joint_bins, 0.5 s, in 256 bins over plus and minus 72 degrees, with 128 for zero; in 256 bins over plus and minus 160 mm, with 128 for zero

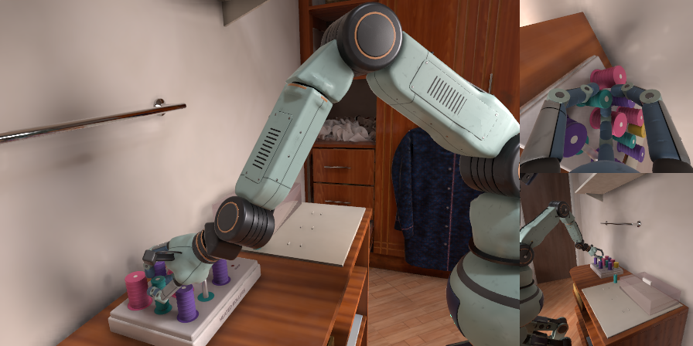R joints -39 36 102 64 -38 18, 568 324 112, 82 2 -58, 31 -85 42, 23, tips 0 -21 147, 14 8 144, -18 10 146. Torso joints 149. Base. Camera 104 786 486, 42 -87 -27, -91 -42 -7

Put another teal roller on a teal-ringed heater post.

128 129 128 127 128 129 40 128 125 129 128 128 128 124 132 130 128 128 128 128
